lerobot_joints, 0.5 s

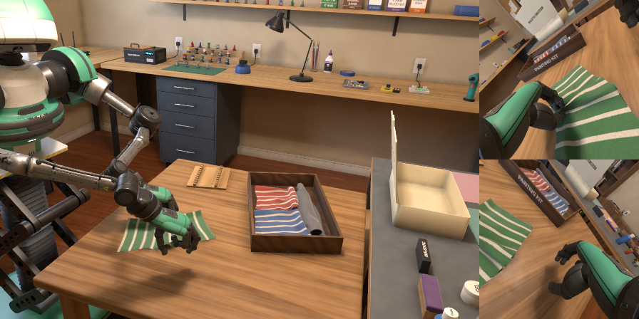R joints 99 26 -112 63 105 -33 -7, 671 -87 815, 1 0 -100, 77 64 1, 45, tips 15 17 124, 24 77 125, 7 77 125, -10 41 66, -22 39 59. L joints 64 22 -84 96 12 -102 110, 527 73 757, 17 10 -98, -76 -63 -19, 0, tips 15 -42 122, 24 -56 125, 6 -56 124, -10 -43 56, -22 -41 51. Torso joints 214. Base. Camera 1109 -728 1425, -36 84 -42, 91 41 4
{"right_j1.pos": 98.8, "right_j2.pos": 26.0, "right_j3.pos": -111.9, "right_j4.pos": 63.4, "right_j5.pos": 104.5, "right_j6.pos": -32.9, "right_j7.pos": -7.1, "right_grip.pos": 46, "right_thumb_x.pos": 14.7, "right_thumb_y.pos": 17.3, "right_thumb_z.pos": 124.1, "right_index_x.pos": 24.1, "right_index_y.pos": 76.6, "right_index_z.pos": 125.0, "right_middle_x.pos": 6.7, "right_middle_y.pos": 77.1, "right_middle_z.pos": 125.4, "right_ring_x.pos": -9.6, "right_ring_y.pos": 40.6, "right_ring_z.pos": 66.1, "right_little_x.pos": -21.5, "right_little_y.pos": 39.3, "right_little_z.pos": 59.2, "left_j1.pos": 64.3, "left_j2.pos": 22.4, "left_j3.pos": -84.3, "left_j4.pos": 96.0, "left_j5.pos": 11.9, "left_j6.pos": -102.3, "left_j7.pos": 110.2, "left_grip.pos": 0, "left_thumb_x.pos": 15.4, "left_thumb_y.pos": -41.6, "left_thumb_z.pos": 122.5, "left_index_x.pos": 23.8, "left_index_y.pos": -56.2, "left_index_z.pos": 124.8, "left_middle_x.pos": 5.5, "left_middle_y.pos": -56.2, "left_middle_z.pos": 124.2, "left_ring_x.pos": -10.0, "left_ring_y.pos": -43.3, "left_ring_z.pos": 55.8, "left_little_x.pos": -21.6, "left_little_y.pos": -41.3, "left_little_z.pos": 51.3, "t1.pos": 213.7, "forward.pos": 0.0, "left.pos": 0.0, "turn_left.pos": 0.0}

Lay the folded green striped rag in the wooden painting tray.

{"right_j1.pos": 102.6, "right_j2.pos": 25.7, "right_j3.pos": -117.9, "right_j4.pos": 72.7, "right_j5.pos": 95.5, "right_j6.pos": -28.7, "right_j7.pos": 9.1, "right_grip.pos": 47, "right_thumb_x.pos": 14.8, "right_thumb_y.pos": 17.5, "right_thumb_z.pos": 124.1, "right_index_x.pos": 24.1, "right_index_y.pos": 76.2, "right_index_z.pos": 124.9, "right_middle_x.pos": 6.7, "right_middle_y.pos": 77.2, "right_middle_z.pos": 125.3, "right_ring_x.pos": -9.6, "right_ring_y.pos": 40.6, "right_ring_z.pos": 66.1, "right_little_x.pos": -21.4, "right_little_y.pos": 39.5, "right_little_z.pos": 58.6, "left_j1.pos": 64.7, "left_j2.pos": 19.8, "left_j3.pos": -92.7, "left_j4.pos": 94.9, "left_j5.pos": 0.0, "left_j6.pos": -106.4, "left_j7.pos": 116.3, "left_grip.pos": 0, "left_thumb_x.pos": 16.5, "left_thumb_y.pos": -54.4, "left_thumb_z.pos": 117.5, "left_index_x.pos": 22.2, "left_index_y.pos": -48.3, "left_index_z.pos": 121.7, "left_middle_x.pos": 5.3, "left_middle_y.pos": -49.6, "left_middle_z.pos": 121.1, "left_ring_x.pos": -10.1, "left_ring_y.pos": -43.6, "left_ring_z.pos": 55.5, "left_little_x.pos": -20.9, "left_little_y.pos": -40.9, "left_little_z.pos": 51.3, "t1.pos": 214.9, "forward.pos": -0.2, "left.pos": 0.1, "turn_left.pos": 0.0}
